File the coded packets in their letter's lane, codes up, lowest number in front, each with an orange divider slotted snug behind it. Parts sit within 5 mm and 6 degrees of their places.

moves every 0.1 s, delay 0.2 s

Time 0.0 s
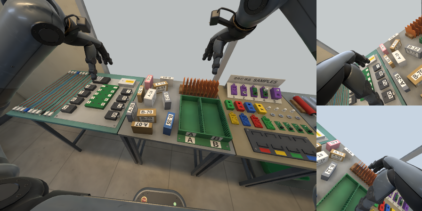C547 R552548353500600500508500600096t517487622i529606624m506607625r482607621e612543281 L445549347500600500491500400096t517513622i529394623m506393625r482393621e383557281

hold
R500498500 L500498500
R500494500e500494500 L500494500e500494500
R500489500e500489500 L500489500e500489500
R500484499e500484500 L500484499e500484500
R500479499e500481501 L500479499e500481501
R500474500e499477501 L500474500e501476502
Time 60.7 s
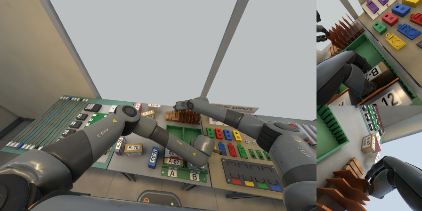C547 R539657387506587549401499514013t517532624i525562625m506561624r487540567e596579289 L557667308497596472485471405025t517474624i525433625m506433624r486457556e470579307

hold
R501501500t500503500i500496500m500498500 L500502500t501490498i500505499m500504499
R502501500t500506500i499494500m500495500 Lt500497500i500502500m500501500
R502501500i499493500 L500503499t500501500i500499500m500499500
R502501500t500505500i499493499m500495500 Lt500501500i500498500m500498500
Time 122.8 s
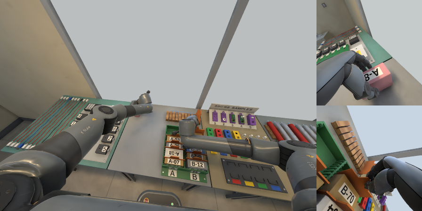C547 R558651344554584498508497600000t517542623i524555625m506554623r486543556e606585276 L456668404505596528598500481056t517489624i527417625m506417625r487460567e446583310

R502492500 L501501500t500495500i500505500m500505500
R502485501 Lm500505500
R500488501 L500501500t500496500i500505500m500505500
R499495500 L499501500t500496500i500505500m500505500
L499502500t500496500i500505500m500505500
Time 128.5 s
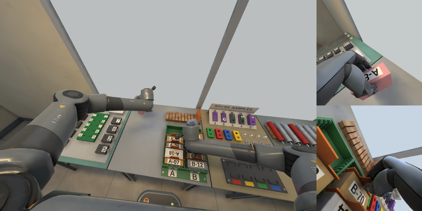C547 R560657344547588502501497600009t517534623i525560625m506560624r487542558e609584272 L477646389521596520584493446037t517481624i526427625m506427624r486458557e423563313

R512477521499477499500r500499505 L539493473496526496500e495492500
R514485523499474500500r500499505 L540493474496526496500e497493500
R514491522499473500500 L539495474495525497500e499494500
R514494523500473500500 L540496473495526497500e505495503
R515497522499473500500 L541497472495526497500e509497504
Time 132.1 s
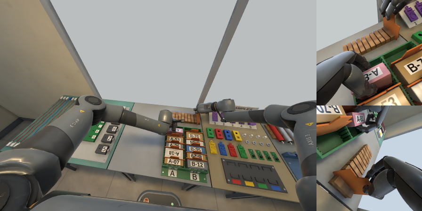C547 R578659382506587548401499513011t517533623i525560625m506560624r487541566e602558291 L530667347524591467484470406037t517481624i526427625m506428624r486458557e438573314

R502502500t500504500i499494500m500496500 Lt500501500i500498500
R502501500t500504500i499494500m500496500 L500501500t500501500i500497500m500497500
Rt499504500m500496500 L500496501t500501500i500497500m500497500
R501500499t500499500i500498499m500495500 L500480503t500505500i501494500m500494500r500501501
R500496499t501507498i500495498m500498499 L499464506501501500500m500495500r500501505e492476506
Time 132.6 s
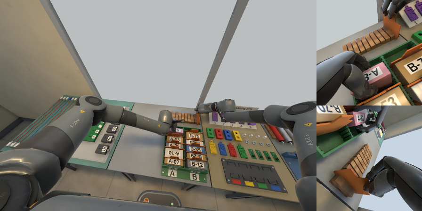C547 R579659381506587548401499513001t517537624i524554625m506555624r487541566e602558291 L530667347524591467484470406042t517483624i526424625m506425625r486458557e437573313

R498480500500502500500t503521491i499488495m500492495r500500498 L488455507503502502500t500503500m500496500r500502506e484466506
R493463502500506500500t505534483i499482492m500487492r500500497 L475452506504504504500r500502506e473461502
R479461502501514500500t505536481i498480491m500485491 L460456503506506506500r500501505e466462497
R463469501501522501500i498479490r500500497 L448464500508508508500r500500504e460464491
R456480496501525500500r500500497 L443471499510509510500e458469486
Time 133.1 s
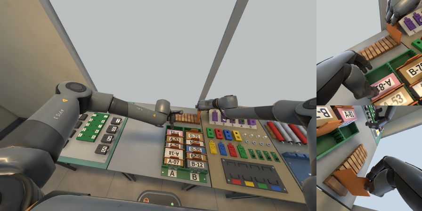C547 R572646382513587547404499528000t517540623i524553625m506553623r487541563e606549288 L517643350516595474479477405051t517487624i527420625m506420625r487460565e425556315

R458486493500526499500 L441475499511509510500e460470481
R464488491501527500500r500500497 L441478498511509510500e457475475
R467490489502527500500 L441481497511509510500e457480470
R468492485502527499500 L439484498511509509500e458483465
R467493483502526499500r500501498 L439488498510508507500e461486461
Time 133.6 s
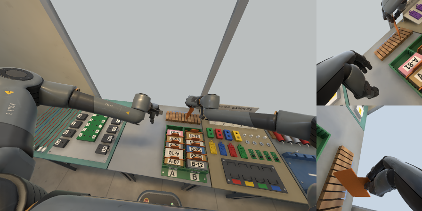C547 R552638377534587536429498571000t517540623i524553625m506553624r487541559e611562282 L484630350496600494466493406051t517487624i527420625m506420625r487460566e402541303

R467496481502526499500 L445499497508507506500
R468497480502526499500 L457507498506505505500
R470499478501526498500r500501498 L477507499
R472501475500526498500e466517520 L493504500
R472505469500526498500e464519517 L501501501
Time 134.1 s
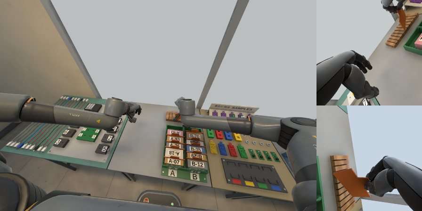C547 R536635365549586517471497596000t517540623i524553625m506553624r487542557e600572290 L463630349488599506458501409051t517487624i527420625m506420625r487460566e388538287

R473509467501525498500e462523513
R480519469501521498500e468524506
R487526475500515498500 L499500499
R494519486
hold
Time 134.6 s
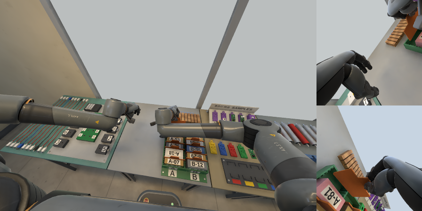C547 R526643350553585499508496600000t517540623i524553625m506553624r486543556e583584294 L463630350488599506458500409051t517487624i527420625m506420625r487460566e388539287

hold
R501500500499500500500
hold
hold
hold
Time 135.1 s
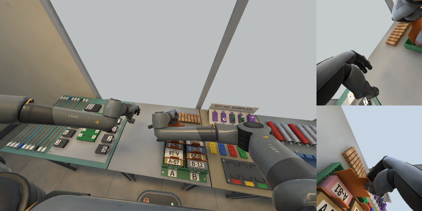C547 R526644349554584498509497600000t517540623i524553625m506553624r486543556e582585294 L462630349488599506458500409051t517487624i527420625m506420625r487460566e387539287

hold
hold
Rt507534481i498478489 L501500501
hold
L500500500
hold
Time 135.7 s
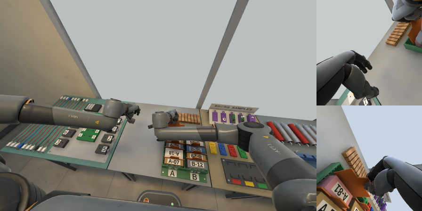C547 R526644349554584498509497600000t517540623i524553625m506553624r486543556e582585294 L463630350488599506458500409051t517487624i527420625m506420625r487460566e388539287

hold
R500504497503499501500
R499507495505497502500
R500508495
R500506498501499501500
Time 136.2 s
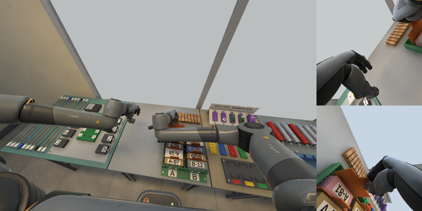C547 R526646348552585503506493600000t517540623i524553625m506553624r486543556e583586293 L463630350488599506458500409051t517487624i527420625m506420625r487460566e388539287

R500505499
R500505500
R502505500
R503504499
R502505499
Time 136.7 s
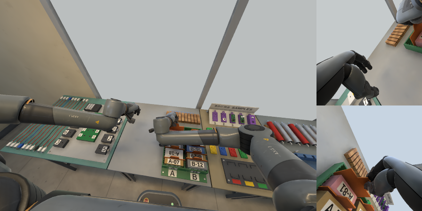C547 R526649348552586503506493600000t517540623i524553625m506553624r486543556e583587292 L463630350488599506458500409051t517487624i527420625m506420625r487460566e388539287

R500507500
hold
R500501500
hold
hold
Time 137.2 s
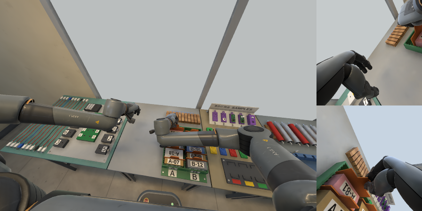C547 R526651348552586503506493600000t517540623i524553625m506553624r486543556e583588292 L463630350488599506458500409051t517487624i527420625m506420625r487460566e388539287

R503503499501500503500
R505506499501500505500
R504510499501500504500
R503512500501500503500
R502513500
R500511500e498501500
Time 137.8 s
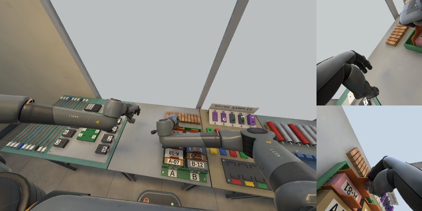C547 R528655348546589504507492599000t517540623i524553625m506553624r486543556e586590289 L462630350488599506458500409051t517487624i527420625m506420625r487460566e388539287

R499508500
R500505500
hold
hold
hold
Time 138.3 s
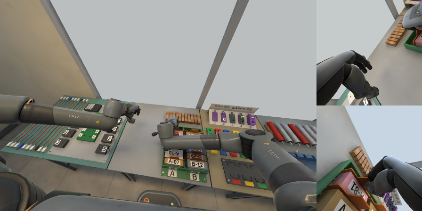C547 R528659348546589505507491599000t517540623i524553625m506553624r486543556e585590289 L463630350488599506458500409051t517487624i527420625m506420625r487460566e388539287

hold
Rt503518493i499488495m500493496
R500502500t501500500i500499500m500499500
R500503500t500499500i500501500m500501500
Rt500499500i500502500m500502500
R501503499t500499500i500502500m500502500
R502499500t500498500i500503500m500503500
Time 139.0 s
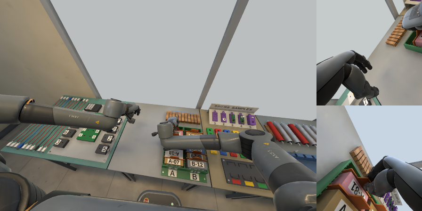C547 R528659348546589505507491599001t517537623i524555625m506555624r486543556e585591289 L463630350488599506458500409051t517487624i527420625m506420625r487460566e388539287

R506480501500499501500t500494500i501510500m500506500r500499504
R513461501499498502500i501506499r500499505
R530459495498495505500t500497500r500500506e543472488
R548466489498493507500r500499506e559464473
R558474486498492509500m500500501r500499505
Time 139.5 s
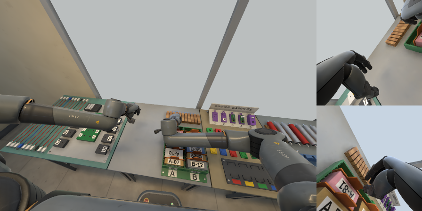C547 R535647347542590505503493600013t517532623i525562625m506561624r487542561e596583286 L463630350488599506458500409051t517487624i527420625m506420625r487460566e388539287

R561480484497491510500r500499504
R562483484496490510500i500499500
R562485484496489509500
R562489484496490509500e524443442
R560494484496492509500
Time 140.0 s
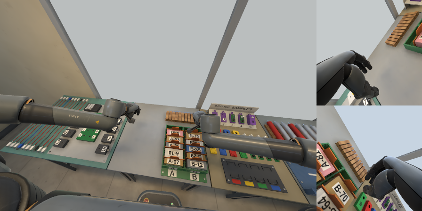C547 R566636339525597506485497599012t517532623i525561625m506561625r487541566e624559258 L462630350488599506458500409051t517487624i527420625m506420625r487460566e387539287

R552504487496493507500
R540512490497495505500
R522510495
hold
R500500500500500500500
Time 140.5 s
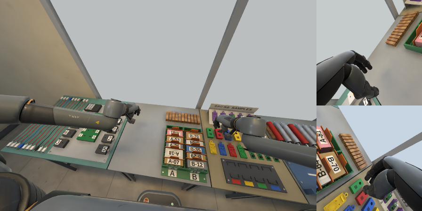C547 R589639333513599503474500597012t517532623i525561624m506561625r487541566e627544241 L462631350488599506458500409051t517487624i527420625m506420625r487460566e387539287

hold
R499500500
hold
hold
hold
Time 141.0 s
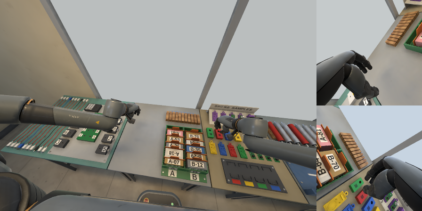C547 R589639333513599503474500597012t517532623i525561624m506561625r487541566e628544241 L462631350488599506458500409051t517487624i527420625m506420625r487460566e388539287

hold
hold
hold
hold
hold
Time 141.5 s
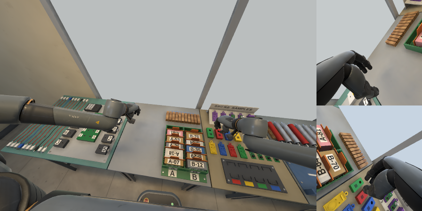C547 R589639333513599503474500597012t517532623i525561624m506561625r487541566e628544241 L463631350488599506458500409051t517487624i527420625m506420625r487460566e388539287

hold
hold
hold
hold
hold
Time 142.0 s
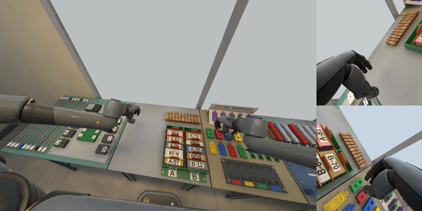C547 R589639333513599503474500597012t517532623i525561624m506561625r487541566e628544241 L462631350488599506458500409051t517487624i527420625m506420625r487460566e388539287

done
